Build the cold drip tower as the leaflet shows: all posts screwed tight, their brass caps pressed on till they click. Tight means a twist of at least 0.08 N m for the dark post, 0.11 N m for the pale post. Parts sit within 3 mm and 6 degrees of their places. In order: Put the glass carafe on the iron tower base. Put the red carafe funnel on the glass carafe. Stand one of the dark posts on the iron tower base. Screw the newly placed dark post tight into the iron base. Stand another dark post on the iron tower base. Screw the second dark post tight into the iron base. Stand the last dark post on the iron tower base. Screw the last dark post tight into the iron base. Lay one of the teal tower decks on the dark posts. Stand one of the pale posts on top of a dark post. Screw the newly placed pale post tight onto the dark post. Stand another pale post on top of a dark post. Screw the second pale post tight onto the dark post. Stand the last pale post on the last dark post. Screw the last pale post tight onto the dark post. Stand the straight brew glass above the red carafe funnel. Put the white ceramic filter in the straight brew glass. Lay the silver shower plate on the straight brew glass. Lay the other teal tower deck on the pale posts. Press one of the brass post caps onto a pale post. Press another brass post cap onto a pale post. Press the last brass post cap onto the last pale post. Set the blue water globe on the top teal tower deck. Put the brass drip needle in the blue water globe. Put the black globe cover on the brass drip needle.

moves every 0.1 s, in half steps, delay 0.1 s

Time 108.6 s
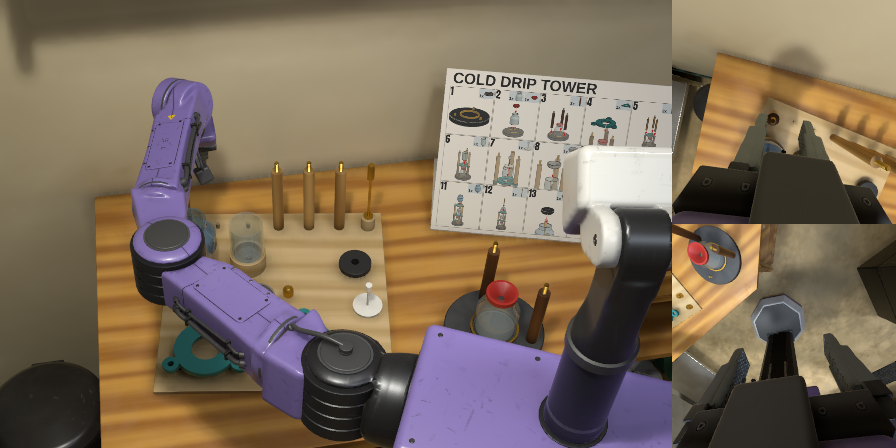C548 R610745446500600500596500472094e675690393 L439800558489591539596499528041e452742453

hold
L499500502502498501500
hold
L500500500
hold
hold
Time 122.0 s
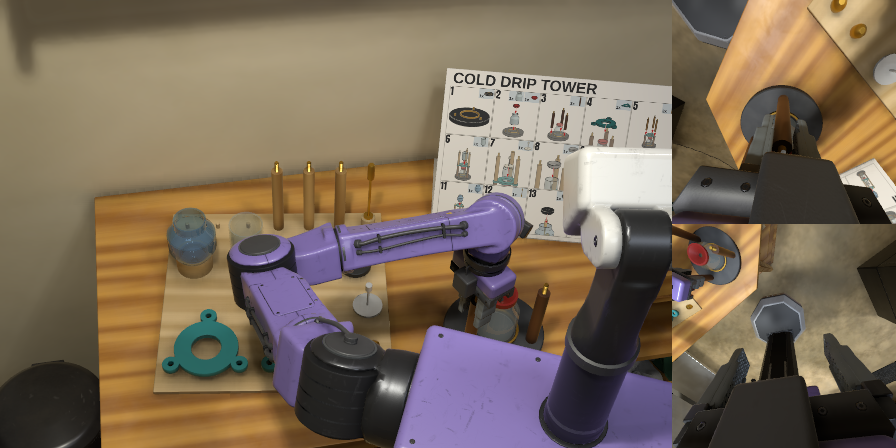C548 R610745446500600500596500472094e675690393 L560817490500600500436500577027e479764467

L501500498500328500500
L500500500501328498500e498482506
L500498500501328498500
L500500500500328500500e498482506
L500498500500328500500
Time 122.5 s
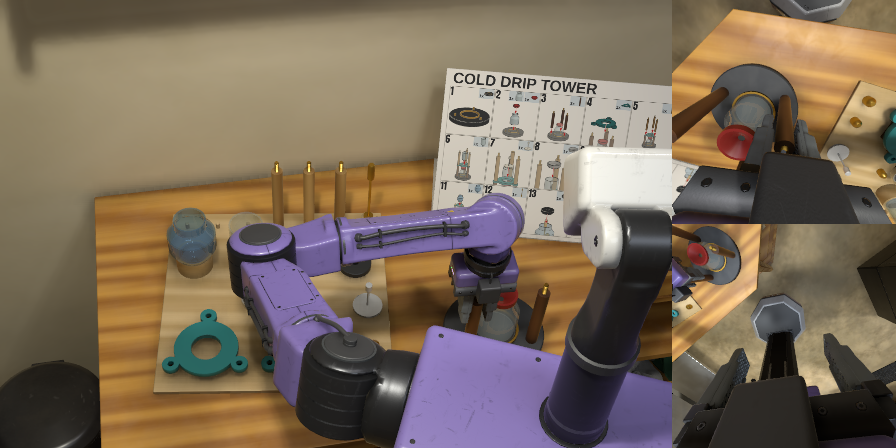C548 R610745446500600500596500472094e675690393 L561817490500600500401500487027e479760468

L500500500498328499500e501482506
L500500500500328500500
L500500500500326500500e501482506
L500500500500326500500
L500500500500328500500e499482504
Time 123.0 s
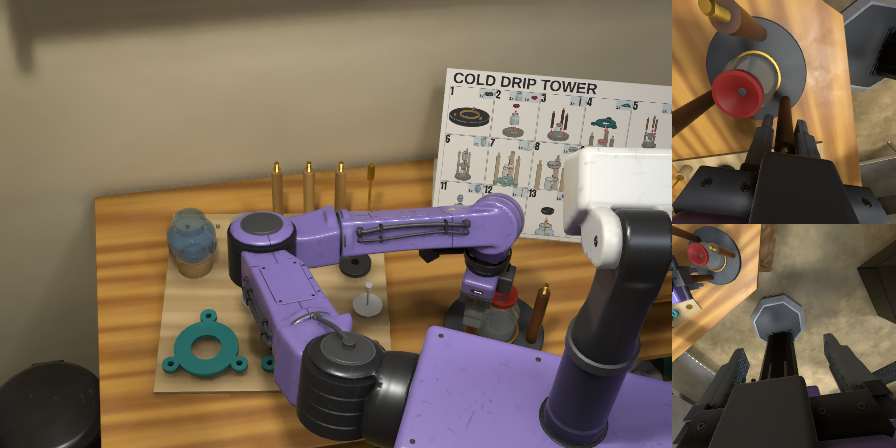C548 R610745446500600500596500472094e675690393 L561817490500600500479500402027e479756470

L500498500501328498500
L498500499501328498500e498482503
L500498500501328498500
L500500500498328499500e499480504
L500498500498328499500e503480505
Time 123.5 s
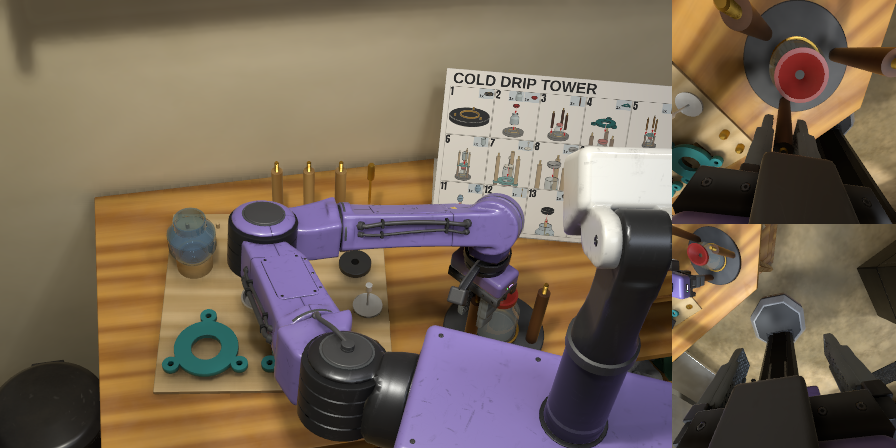C548 R610745446500600500596500472094e675690393 L561817490500600501579500438027e479752471

L500500500498328499500
L500500500500332500500e502480504
L500500500501352498500
L500500500500384500486
L500500500500446500500e497494500
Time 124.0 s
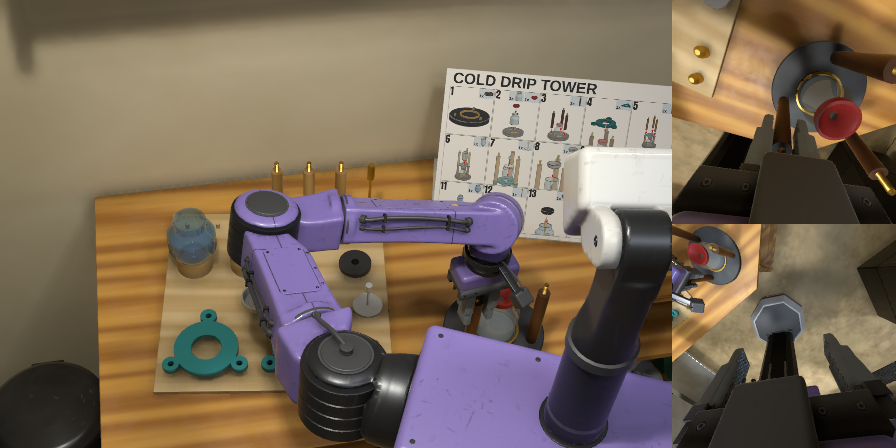C548 R610745446500600500596500472094e675690393 L561817490500600500591500542027e480748472

L502500501500510500500
L502500501500576500500e495516496
L502500501500624500500
L502500501500654500490e497524495
L502500501500668500500
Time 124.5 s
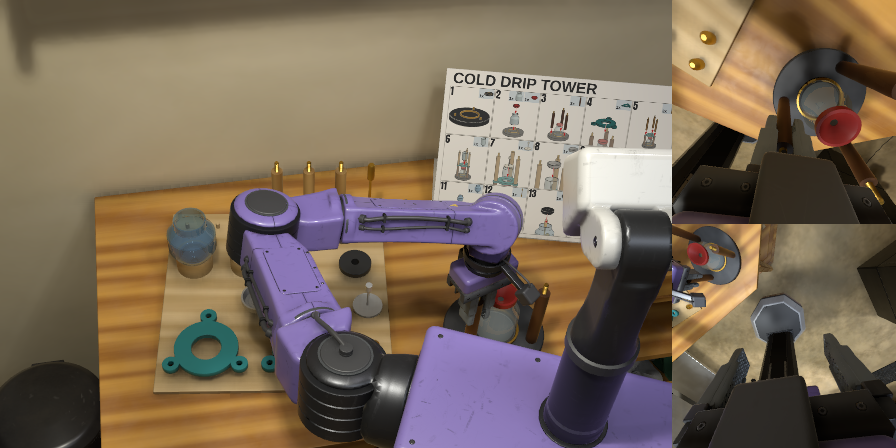C548 R610745446500600500596500472094e675690393 L560817490500600500592500539019e479748472

L502500501500672500500e495526493
L500500500500672500500
L500500500500672500500e499526494
L500500500500672500500e498526493
L500500500502672501500
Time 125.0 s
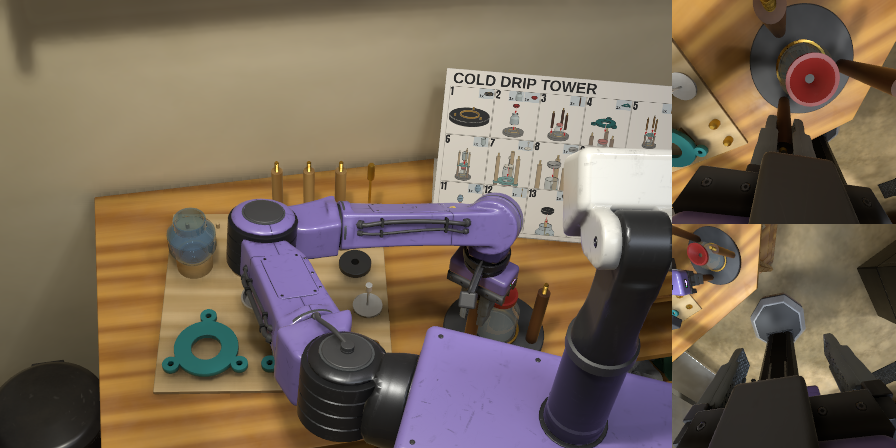C548 R610745446500600500596500472094e675690393 L561817490501600500577500436019e479752471

L499500502502674501500e502524494
L499500502502674501500
L499500502502674501500e501526493
L499500502502672501500
L498500503502672501500e501526493
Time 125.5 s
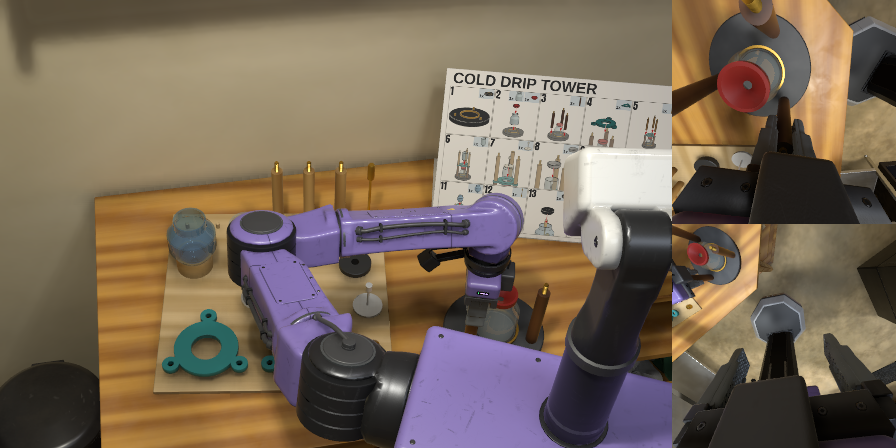C548 R610745446500600500596500472094e675690393 L561817489501600500487500401019e479756470

L499500504502672501500
L499500504502672501500e501522493
L499500504502672501500e502524491
L499500504503672500500
L499500504503672500500e502524491
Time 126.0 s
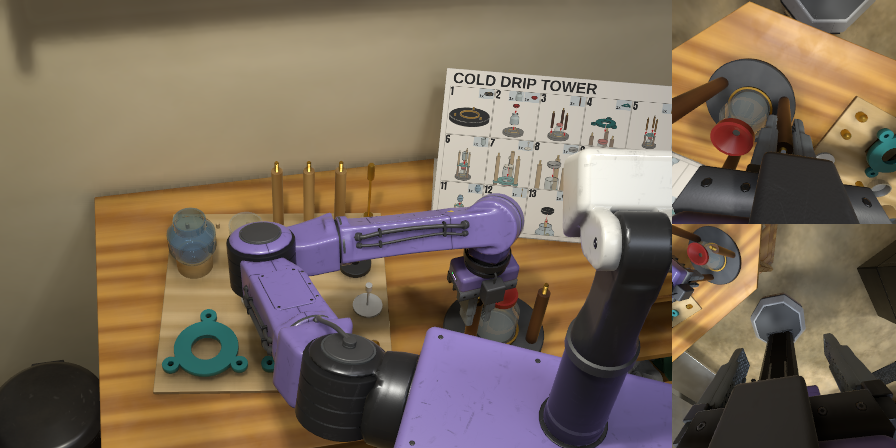C548 R610745446500600500596500472094e675690393 L561817489500600499402500479019e479760468

L501500506503672500500
L501500506503672500500e506526492
L502500504503670500500
L502500504501648498500e505524491
L502500504501620498500
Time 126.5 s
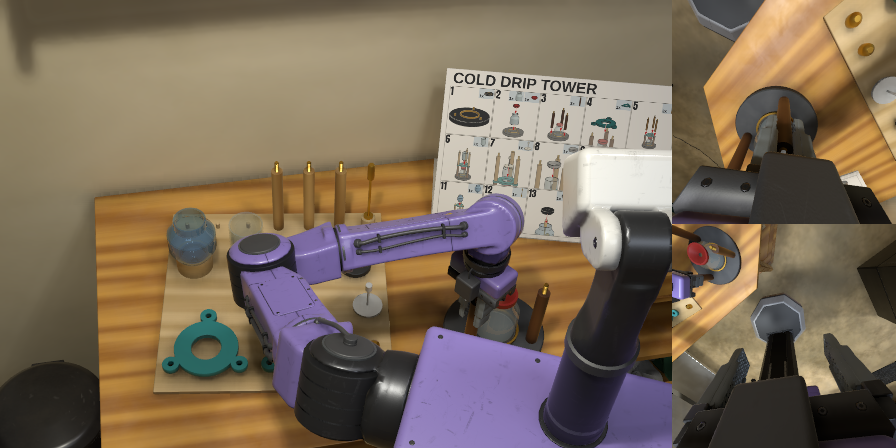C548 R610745446500600500596500473094e675690393 L560817489500600499430500572019e479764467

L502500504501578498500
hold
hold
hold
hold
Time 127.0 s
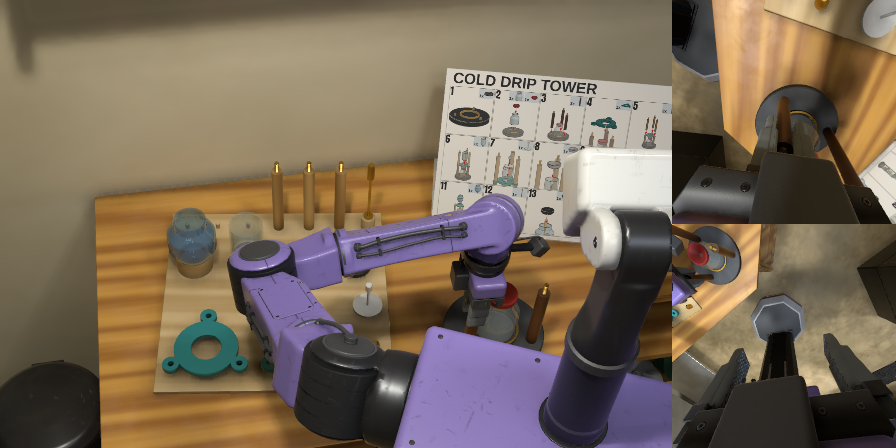C548 R610745446500600500596500472094e675690393 L560817489500600500487500599019e480766466

hold
L503500502501474498510
L503500502501446498508e499496502
L503500502501402498500
L500500500500368500500e501488506
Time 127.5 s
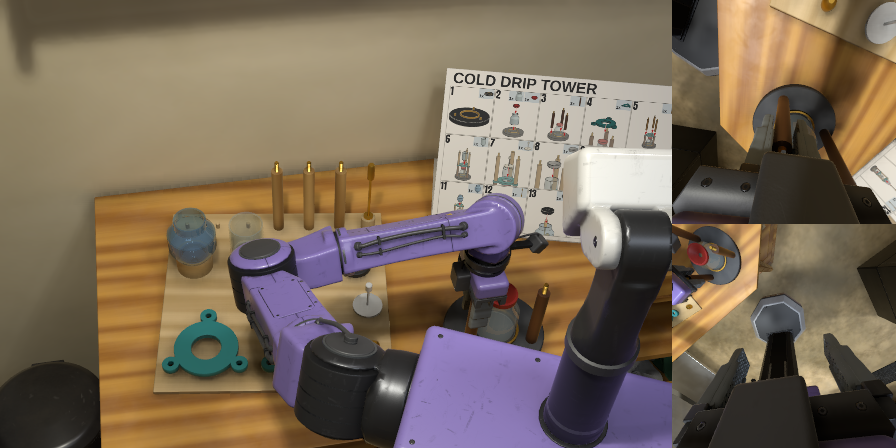C548 R610745446500600500596500472094e675690393 L560817490500600500480500598027e480766466

L500498500500344500500
L500500497500334500500e498482506
L500498500501330498500
L500500500500328500500e498482506
L500500500500328500500
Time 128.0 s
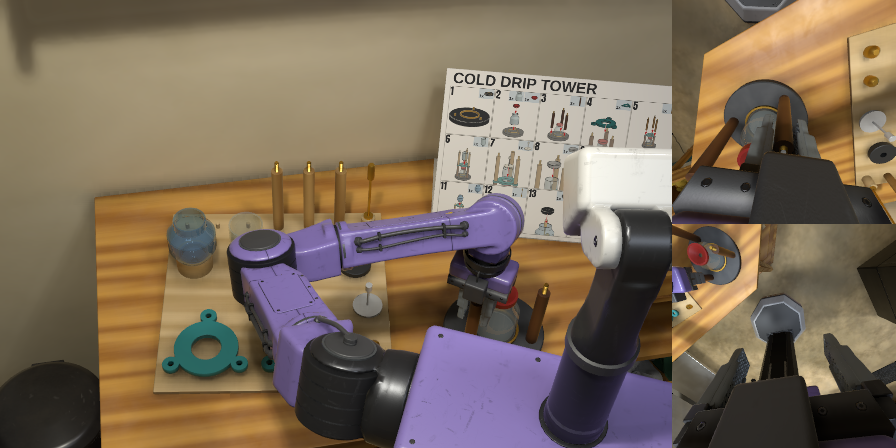C548 R610745446500600500596500472094e675690393 L561817490500600500405500531027e479763468

L500500500500328500500e499482507
L500500500500328500500
L500500500500328500500e498482506
L500500500500328500500
L500500500500328500500e501482506
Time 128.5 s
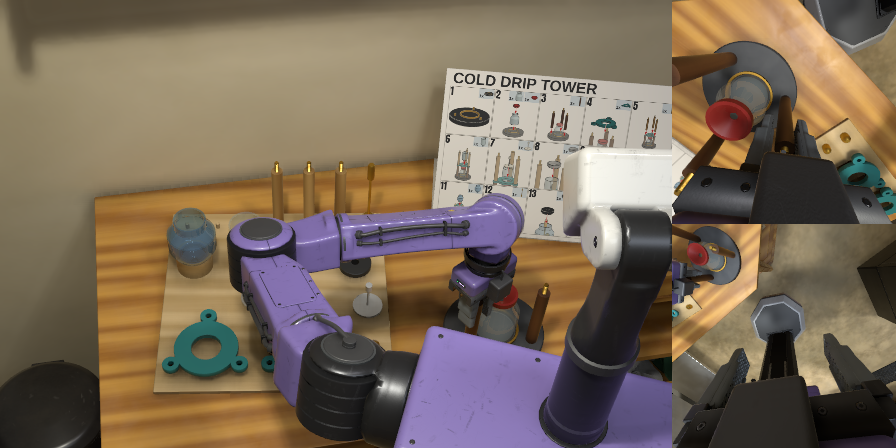C548 R610745446500600500596500472094e675690393 L561817490500600500423500437027e479758469

L500498500500328500500
L500498500500328500500e499482504
L500500500501328498500
L500500500501328498500e499482504
L500500500501328498500
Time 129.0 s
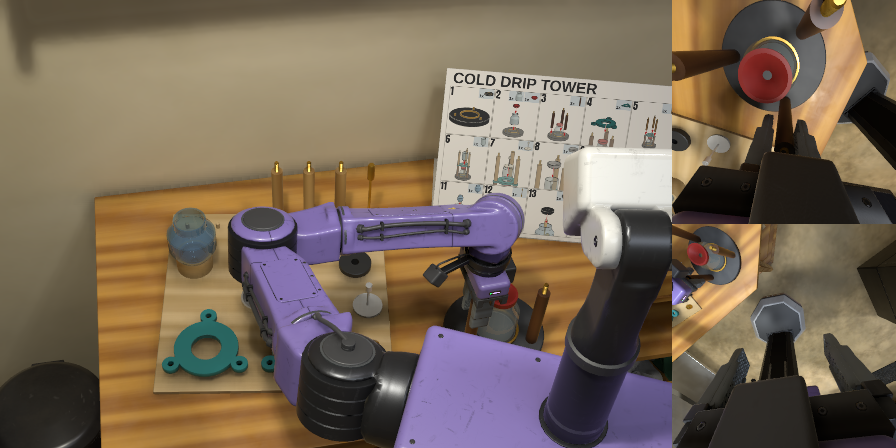C548 R610745446500600500596500472094e675690393 L561817490500600500534500406027e479754470

L500498500498328499500e499480504
L498500499498326499500
L498500499498326499500e502482504
L500500500500326500500
L500500500500332500500e502482504
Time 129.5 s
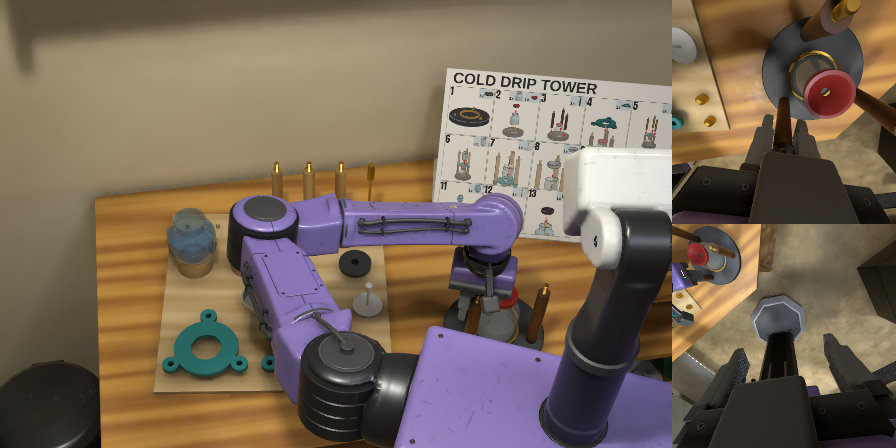C548 R610745446500600500596500472094e675690393 L560817490500600500599500490027e479750471

L500498500501354498500
L500500500500386500486
L500500500500448500500e502494501
L503500500500510500500
L503500500500576500500e500516497
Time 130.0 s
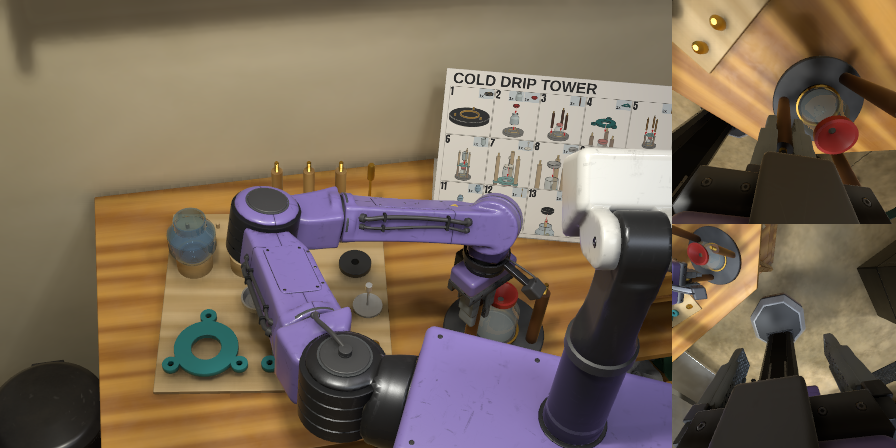C548 R610745446500600500596500472094e675690393 L560817490500600500578500562019e480747472

L503500500500624500500
L503500500500654500490e497526495
L502500501500668500500
L500500500500672500500e498530493
L500500500500674500500
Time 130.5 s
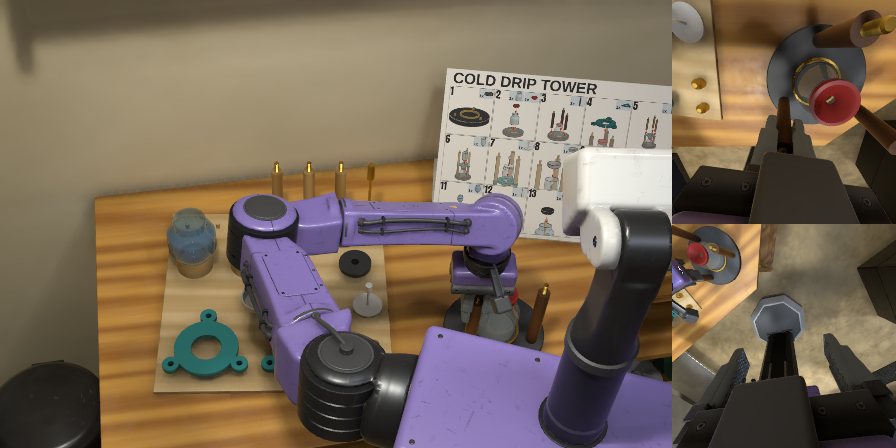C548 R610745446500600500596500472094e675690393 L560817490500600500599500487019e479750471

L500500500500672500500e498526493
L500500500502672501500
L500500500502672501500e502526494
L499500502502672501500
L499500502502672501500e502524494
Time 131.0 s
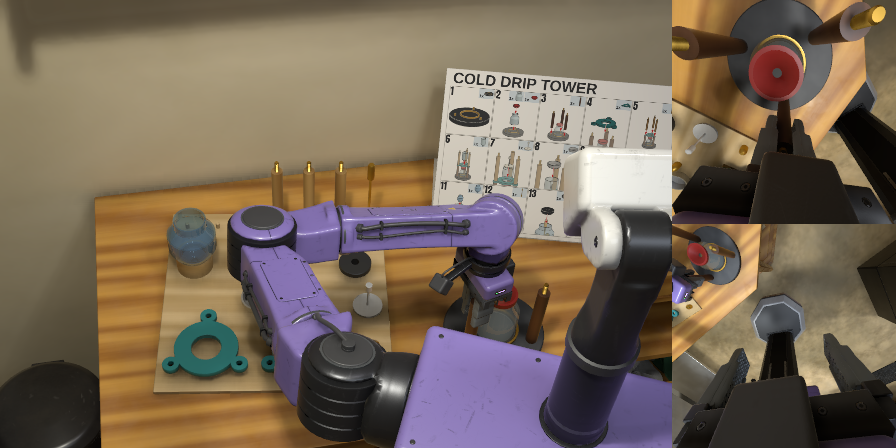C548 R610745446500600500596500472094e675690393 L561817490501600500542500409019e479754470

L499500502502672501500e502522494
L499500502502674501500
L498500503502674501500e501524493
L499500504502672501500
L499500504502672501500e503526492
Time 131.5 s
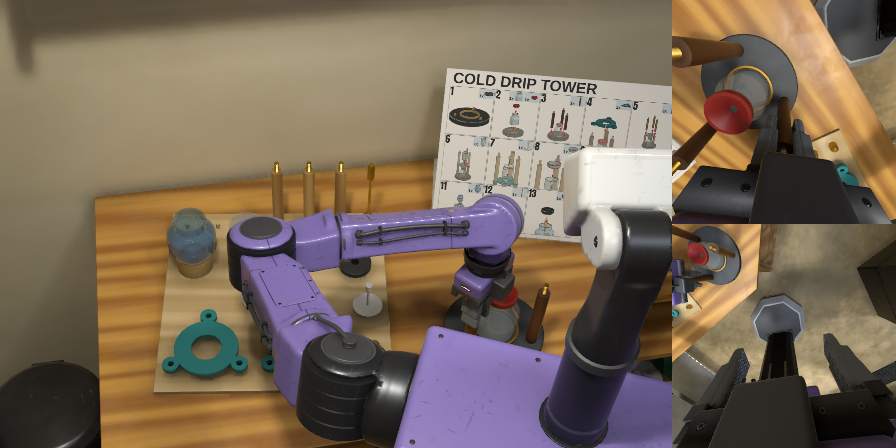C548 R610745446500600500596500472094e675690393 L561817489501600499436500423019e479758469

L499500504502672501500
L499500504503672500500e502524491
L501500506503672500500
L501500506503672500500e502524491
L501500506503672500500e502524491
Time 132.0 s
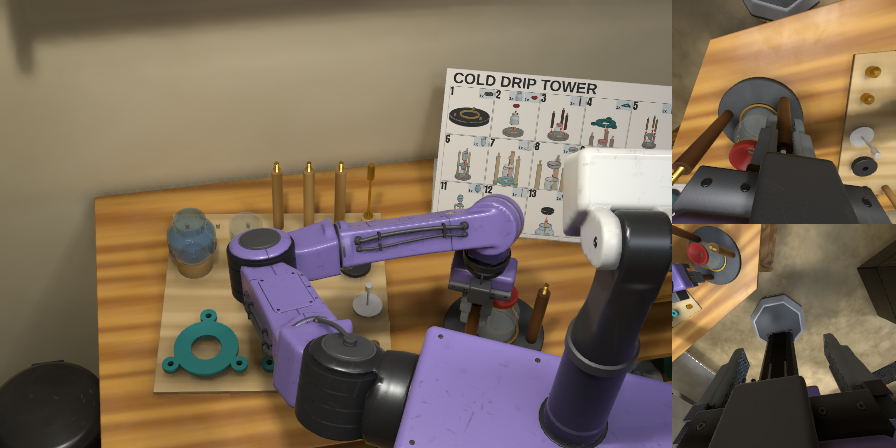C548 R610745446500600500596500473094e675690393 L560817489500600499403500524019e479762468

L502500504501670498500
L502500504501648498500e502522491
L502500504501616498510
L502500504501552498508
L503500502501490498500e500500500
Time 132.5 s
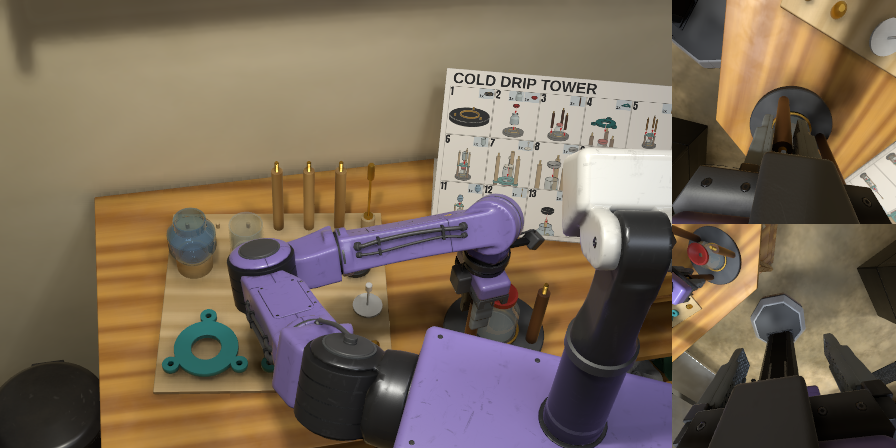C548 R610745446500600500596500472094e675690393 L560817490500600500475500597028e480766466

L502498501500424500500
L500498500500376500500e498486506
L498498499500348500500
L498500499500334500500e498484506
L500500500500330500500
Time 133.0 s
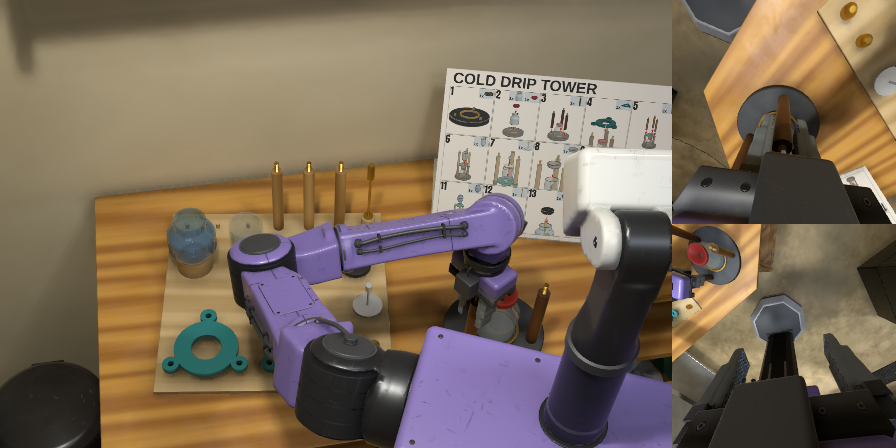C548 R610745446500600500596500472094e675690393 L561817490500600500436500576027e480764467

L501500498501328498500e498482506
L500500500500328500500
L501500498500328500500e498482506
L500500500500328500500
L500500500500328500500e501482506
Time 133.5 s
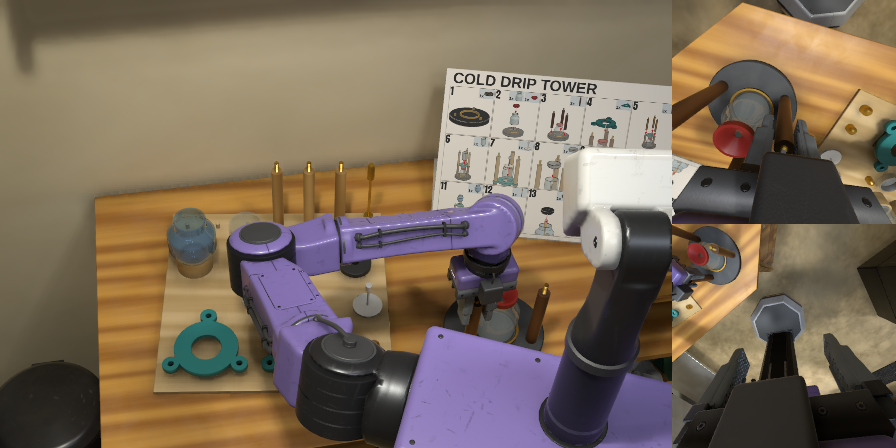C548 R610745446500600500596500472094e675690393 L561817490500600500406500466027e479760468

L500500500500328500500
L500500500500328500500e499482504
L500498500500328500500
L500498500500328500500e499484504
L500498500500328500500
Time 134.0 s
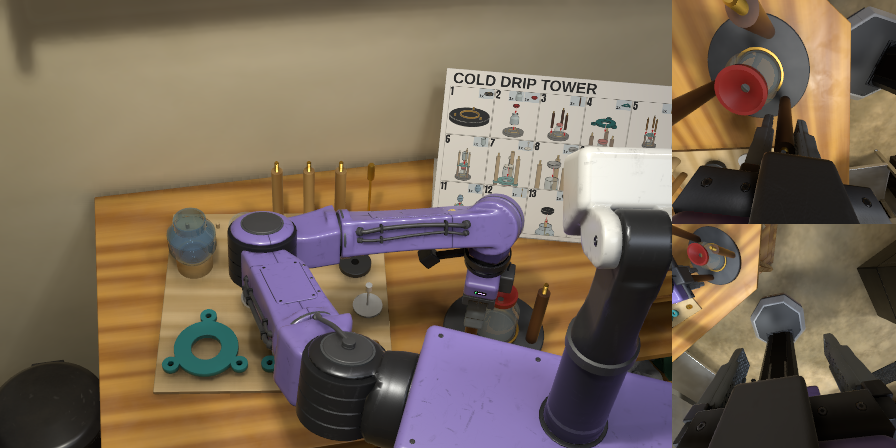C548 R610745446500600500596500472094e675690393 L561817490500600500490500401027e479756470

L500500500501328498500e499482504
L500500500501328498500
L500500500501328498500e499480504
L498500499498328499500
L500500500498332499500e502484504
